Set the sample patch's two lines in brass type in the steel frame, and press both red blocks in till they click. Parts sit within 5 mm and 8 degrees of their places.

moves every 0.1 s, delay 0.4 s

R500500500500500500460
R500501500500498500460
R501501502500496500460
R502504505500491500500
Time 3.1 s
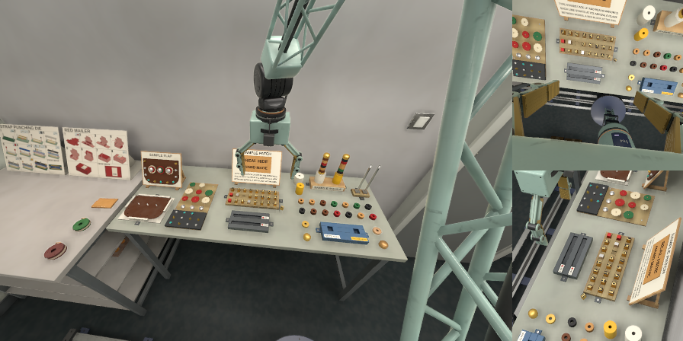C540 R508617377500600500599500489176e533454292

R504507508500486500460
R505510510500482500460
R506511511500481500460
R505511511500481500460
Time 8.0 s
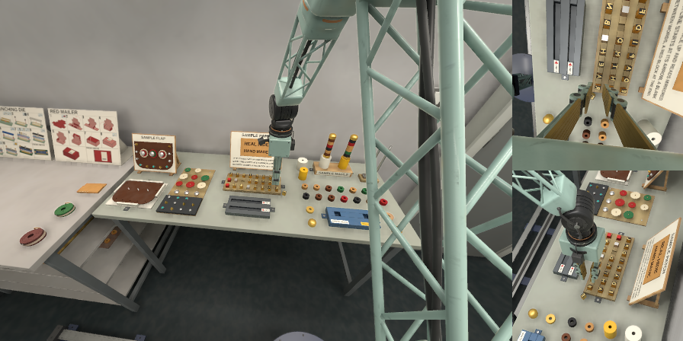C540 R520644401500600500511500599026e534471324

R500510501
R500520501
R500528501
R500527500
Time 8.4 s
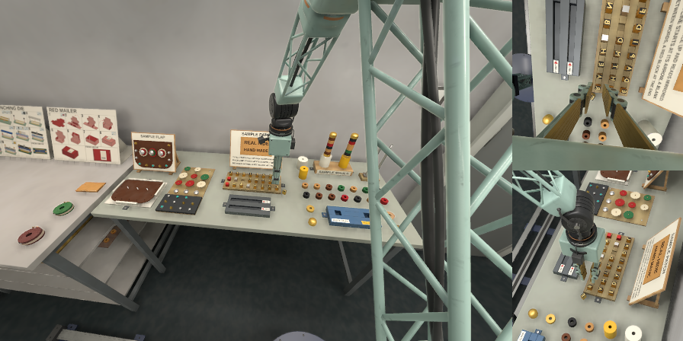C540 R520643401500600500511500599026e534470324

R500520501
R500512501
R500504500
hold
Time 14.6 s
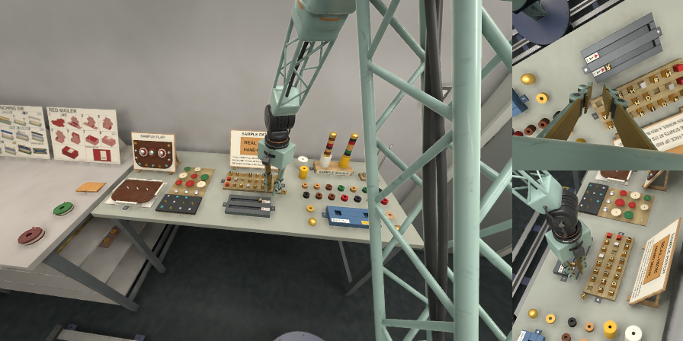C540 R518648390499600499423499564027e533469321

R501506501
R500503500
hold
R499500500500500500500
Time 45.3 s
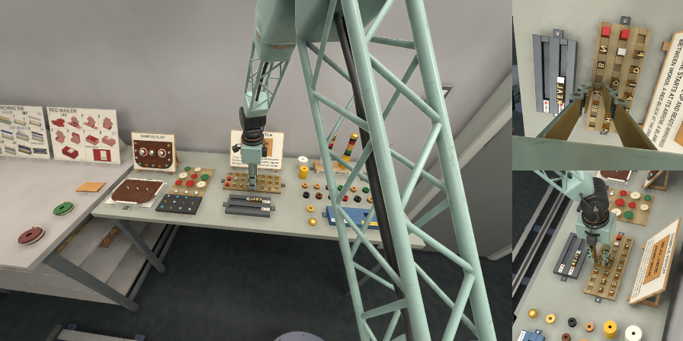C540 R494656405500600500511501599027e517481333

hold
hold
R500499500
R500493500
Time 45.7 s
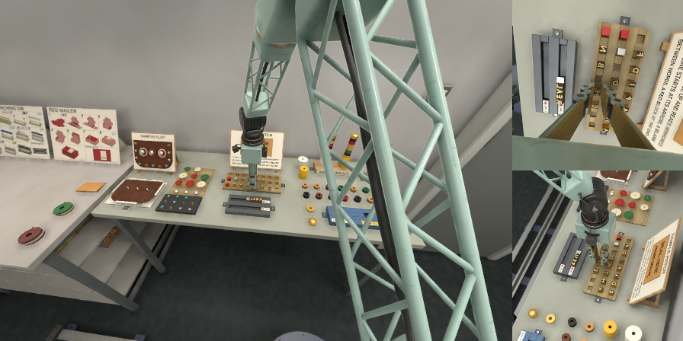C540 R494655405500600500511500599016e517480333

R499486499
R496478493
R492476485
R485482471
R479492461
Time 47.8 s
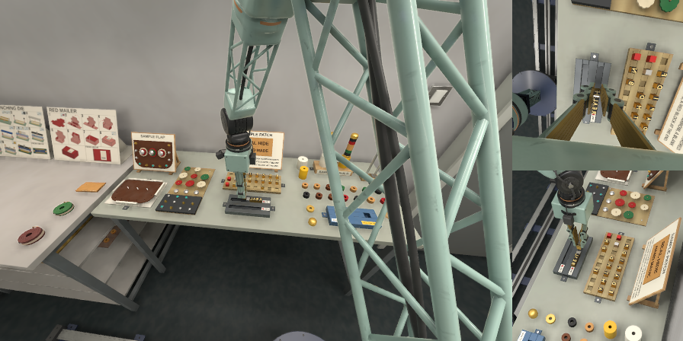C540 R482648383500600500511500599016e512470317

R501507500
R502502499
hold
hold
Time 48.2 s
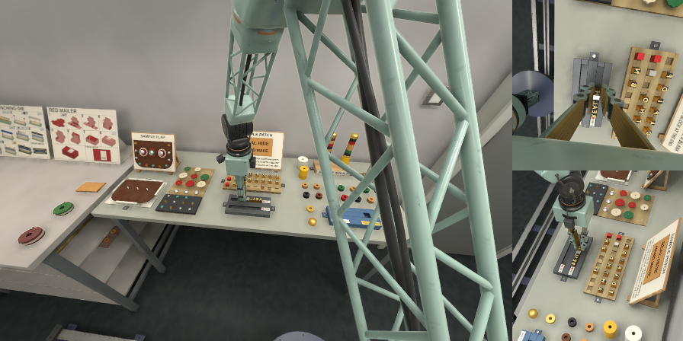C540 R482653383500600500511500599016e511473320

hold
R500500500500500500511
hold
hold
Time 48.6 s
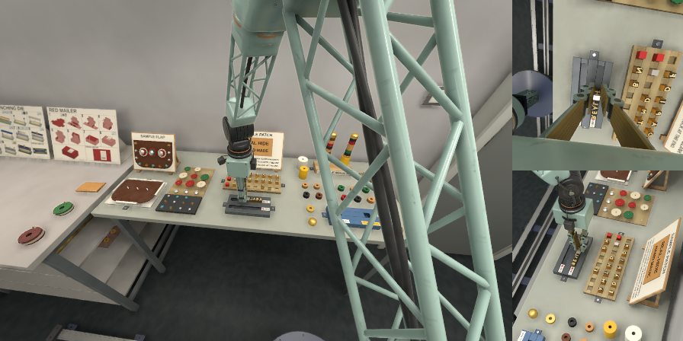C540 R482654383500600500511500599016e510473321

hold
R500499501
R500494500
R500488501
R501485507
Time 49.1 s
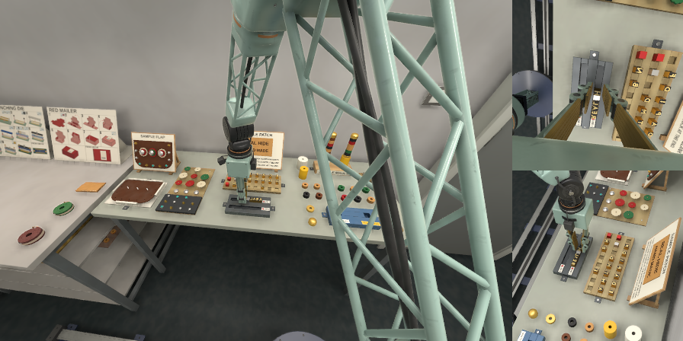C540 R482654383500600500511500599027e510473321

R502487517
R503492530
R504497542
R506501549
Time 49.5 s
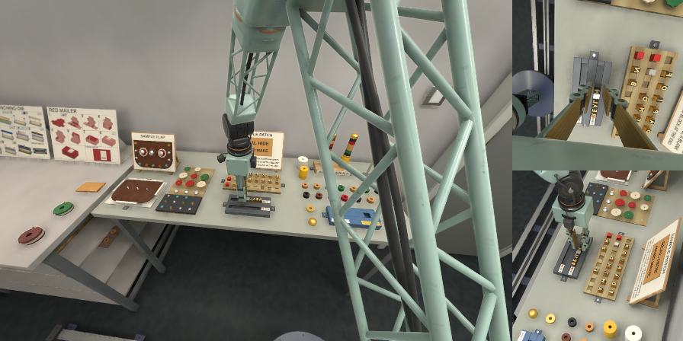C540 R482651383500600500511500599027e511472320

R506501550
R506500550
R506501550
R505502547
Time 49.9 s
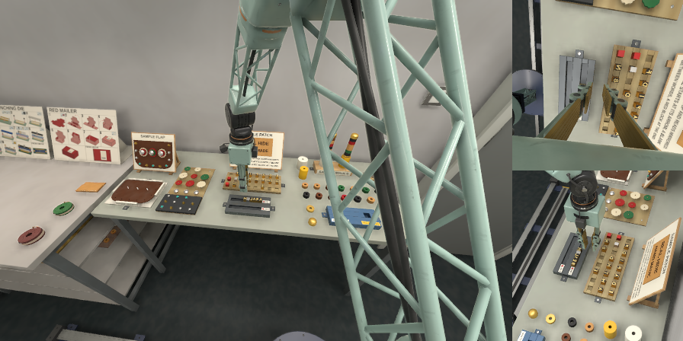C540 R484648397500600499511501599027e513474323

R504503542
R503505528
R502507514
R501505504
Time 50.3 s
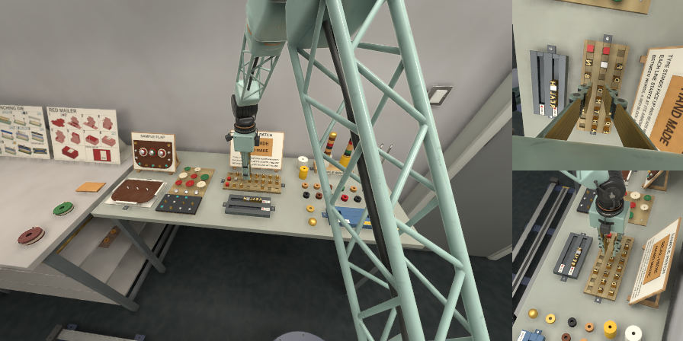C540 R486648417500600498511502599027e514483335

R500503501
hold
hold
hold
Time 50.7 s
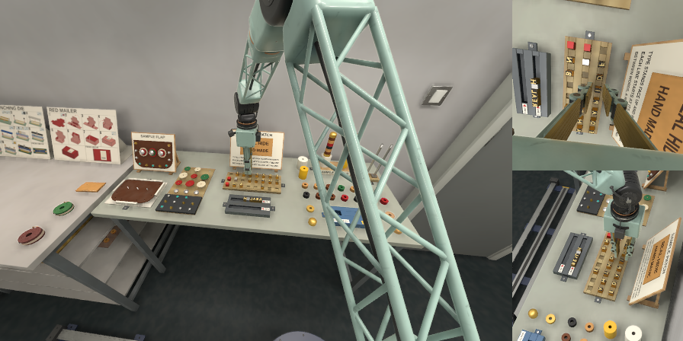C540 R487650427500600498511502599027e515489343

R500507500
R500513500
R500514500
R500508500
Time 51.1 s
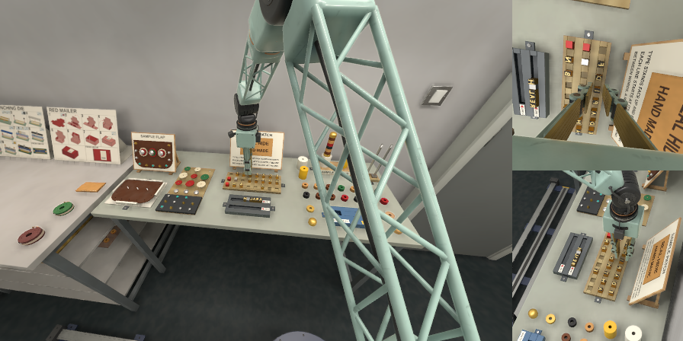C540 R487651427500600500511500599027e515489342

R500503500
hold
hold
R500500500500500500487
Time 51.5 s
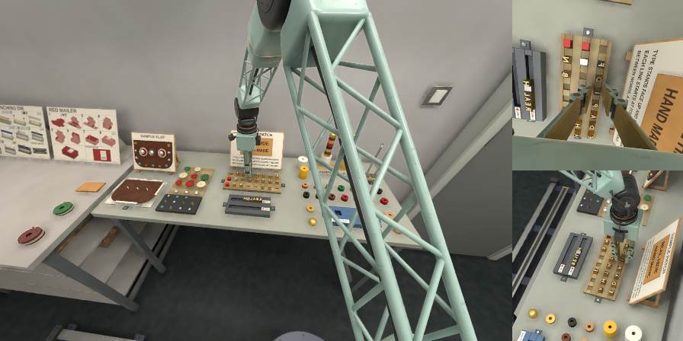C540 R487655427500600500511500599027e514491344

R500500500
hold
hold
R500499500
R500493500
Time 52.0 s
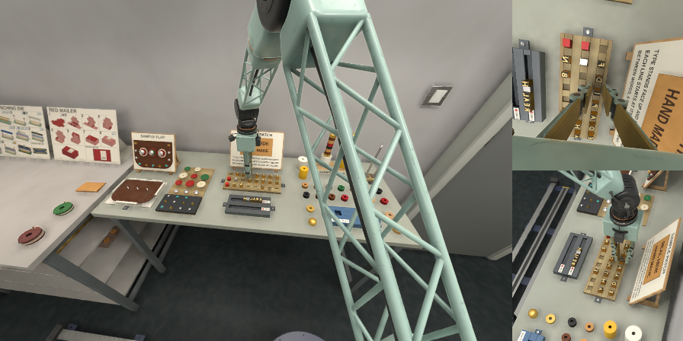C540 R487656427500600500511500599027e514491344

R500486499
R498478493
R496475484
R493482470
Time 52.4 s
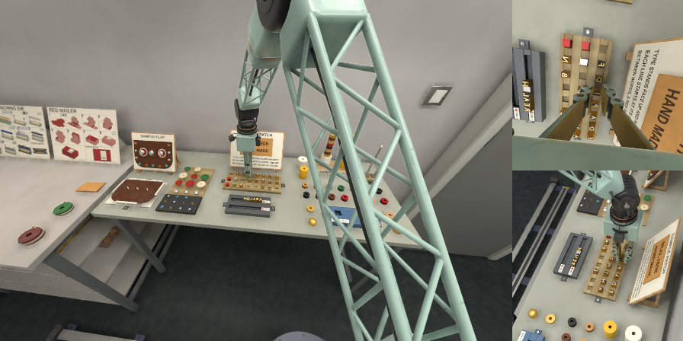C540 R487655427500600500511500599016e514491344

R491491459
R490499451
R491499451
R490500450
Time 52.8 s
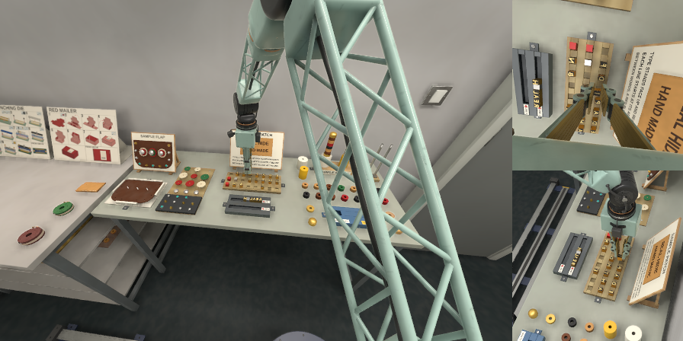C540 R487648424500600500511500599016e515486339

R490500452
R490501453
R492502459
R495504473
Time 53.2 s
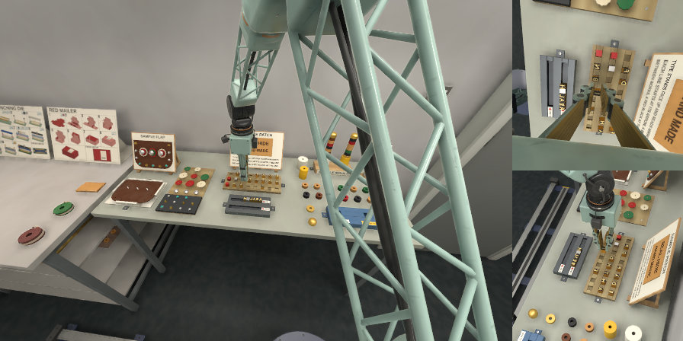C540 R483646406500600501511499599016e513477328

R498505487
R499505497
hold
hold
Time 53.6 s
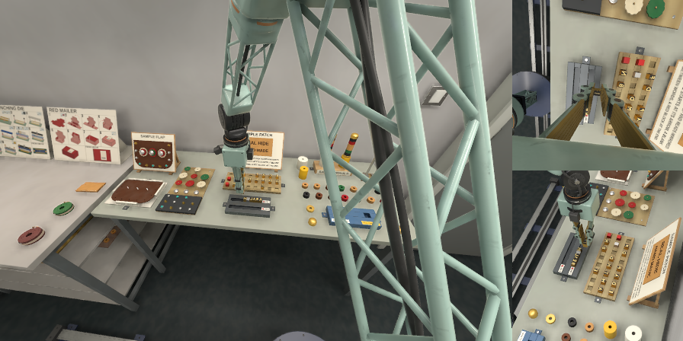C540 R479646387500600502511498599016e511471317

hold
hold
R500506500
R500511500
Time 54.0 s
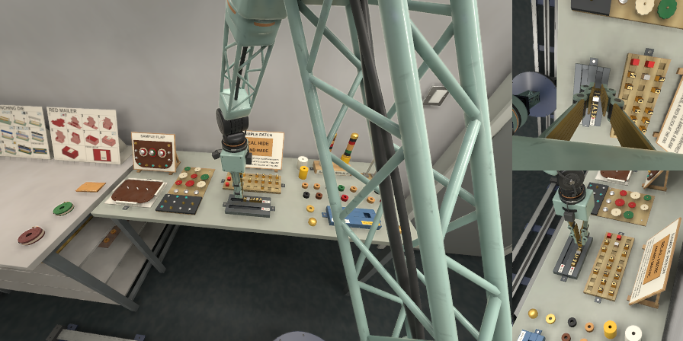C540 R478648383500600500511500599016e510471317

R500515500
R500513500
R501510500
R502506500
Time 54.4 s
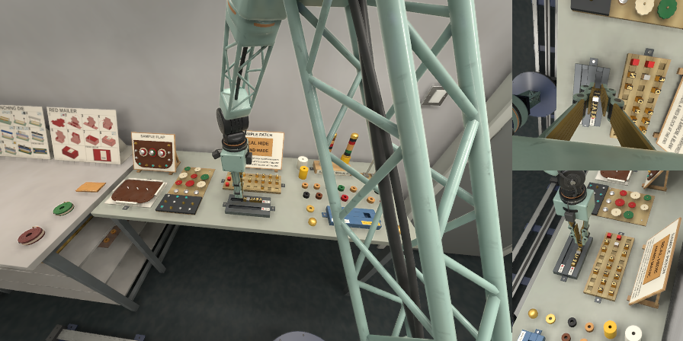C540 R478648384500600500511500599016e510471318

hold
hold
hold
R500500500500500500511
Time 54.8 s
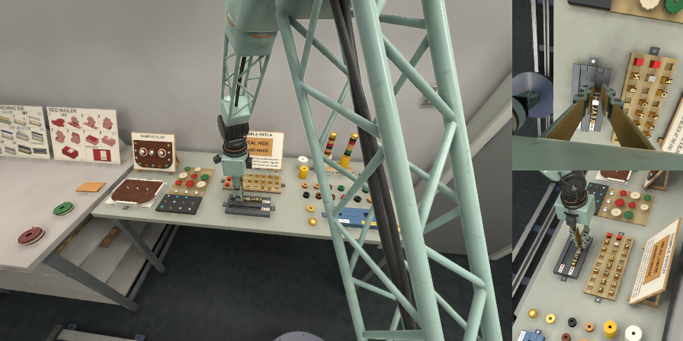C540 R478654384500600499511501599016e508474321

hold
hold
hold
R500499500
R500494500
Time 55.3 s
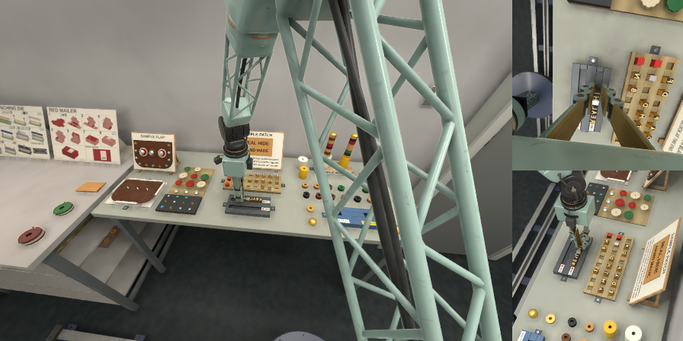C540 R479654384500600500511500599016e508474321

R500489501
R500485507
R500486516
R500491531
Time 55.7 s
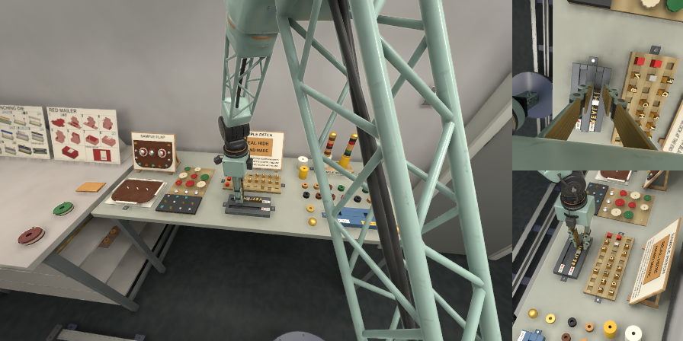C540 R479654384500600500511500599027e508474321

R500497542
R500501550
R499501550
R499501551
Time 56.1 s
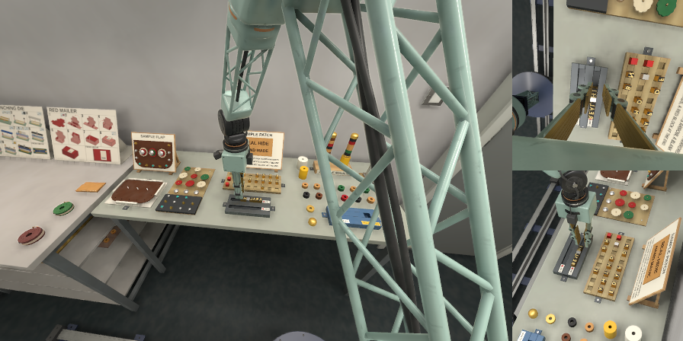C540 R479649387500600500511500599027e510473320

R500501550
R500502547
R500504542
R500505528
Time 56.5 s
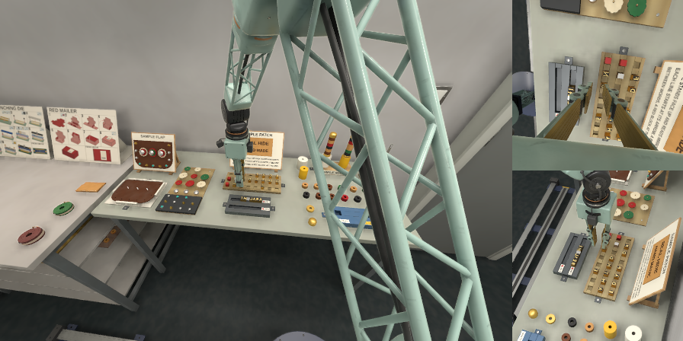C540 R479648405500600498511502599027e510480330

R500506514
R499505504
hold
hold
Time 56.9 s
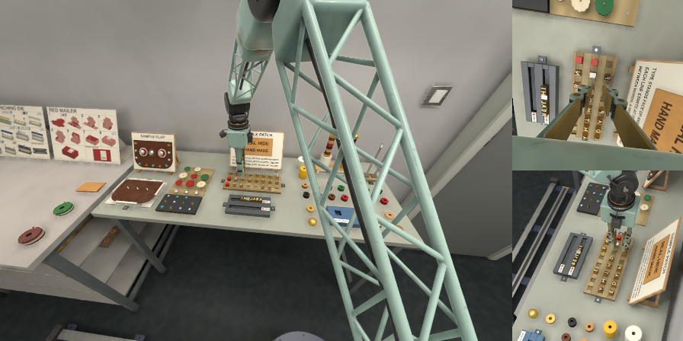C540 R479649424500600498511502599027e510489341

R500500500
hold
hold
R500506500
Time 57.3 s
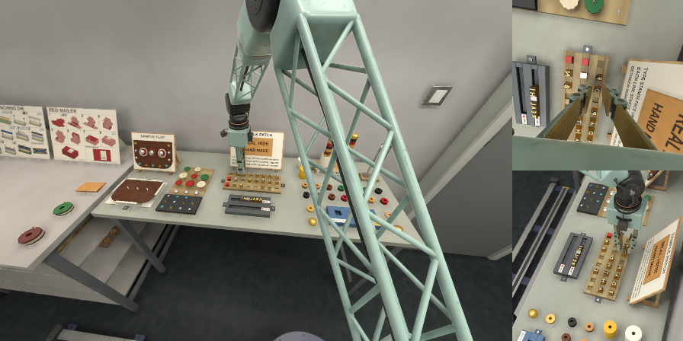C540 R478651428500600499511501599027e510491343

R500512500
R500514500
R500509500
R500504500
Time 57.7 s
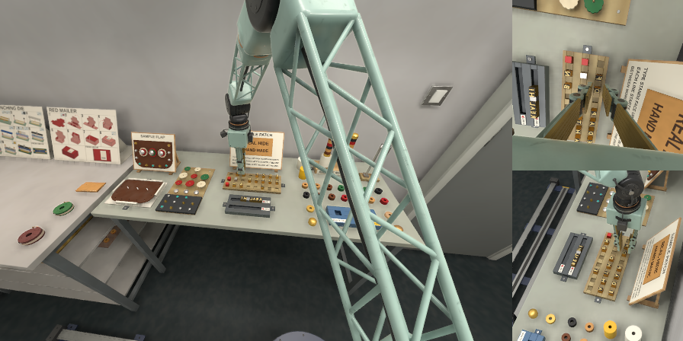C540 R478651428500600500511500599027e510491343

hold
hold
R500500500501500500487
hold
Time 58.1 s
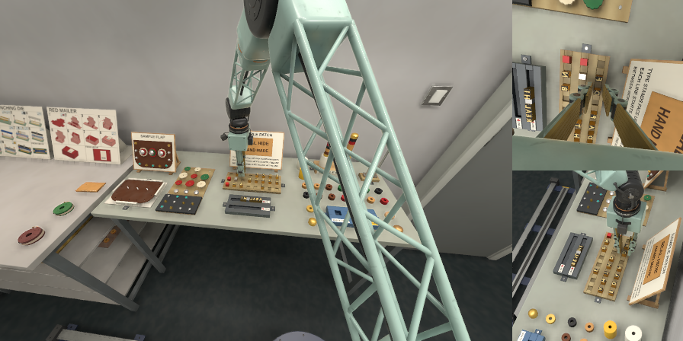C540 R478655428500600499511501599027e509493345

R500500500500500500500
R500500500
R500499500
R500493500
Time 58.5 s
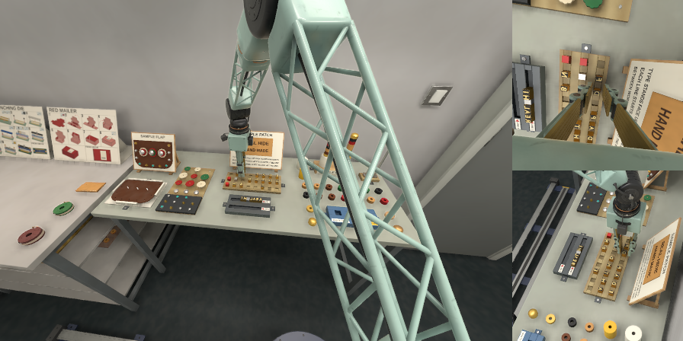C540 R478656428500600500511500599027e509493345

R500486499
R499478492
R498475484
R497481470
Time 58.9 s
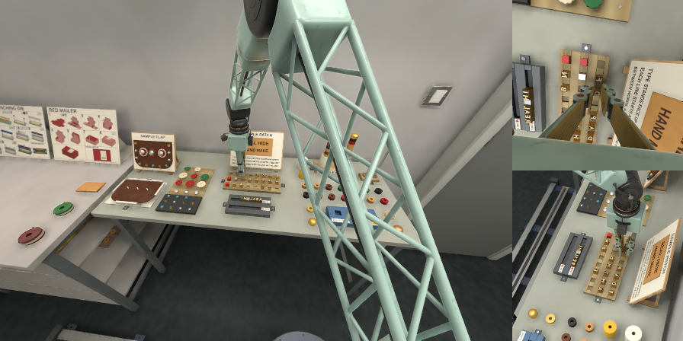C540 R478655428500600500511500599016e509493345

R497491458
R496499451
R496499450
R496500450
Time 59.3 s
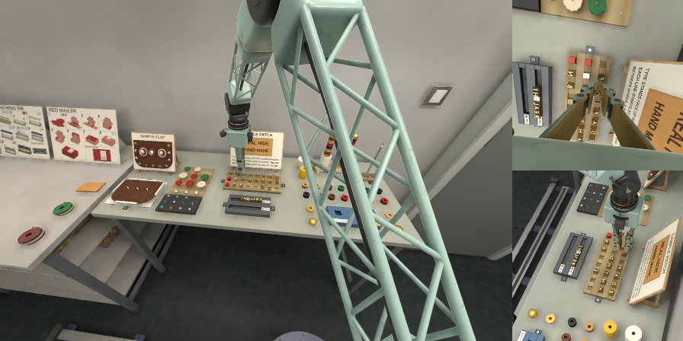C540 R478648425500600500511500599016e510488339

R497500451
R496501453
R496502459
R498504473
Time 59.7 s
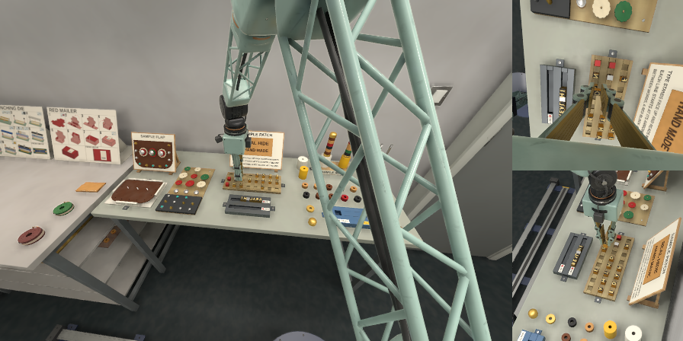C540 R476646406500600501511499599016e510478328

R499505487
R500504497
R500503499
hold
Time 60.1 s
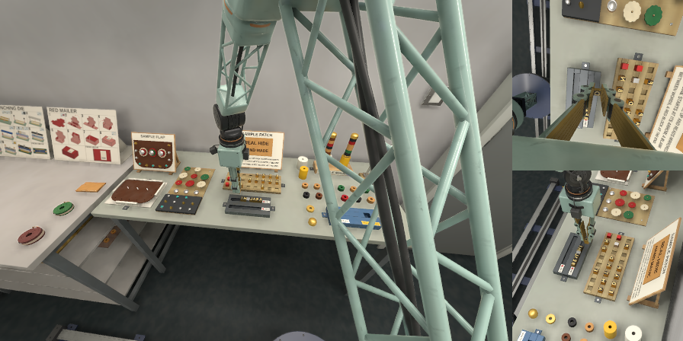C540 R475646388500600502511498599016e509472317

hold
hold
R500505500
R500511500
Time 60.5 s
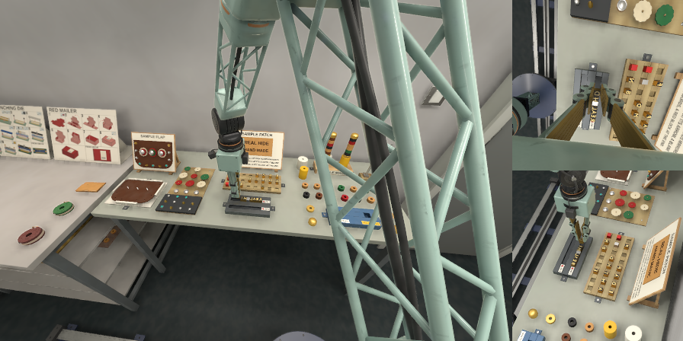C540 R475648384500600501511499599016e508471317

R500514501
R500513500
R501509500
R502506500500500500497
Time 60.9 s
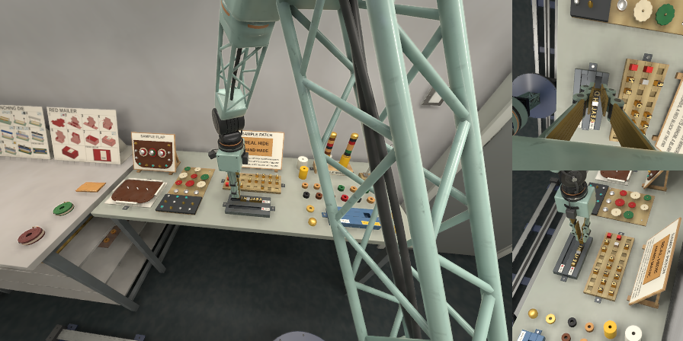C540 R475648384500600500511500599016e508472318

R502503500
hold
hold
hold
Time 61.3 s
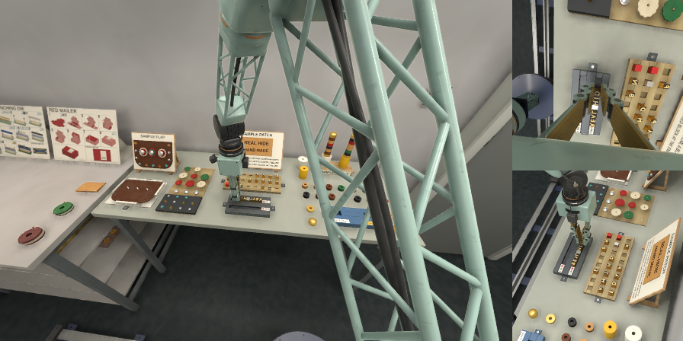C540 R475654384500600500511500599016e506475321

hold
hold
R500500500500500500511
hold
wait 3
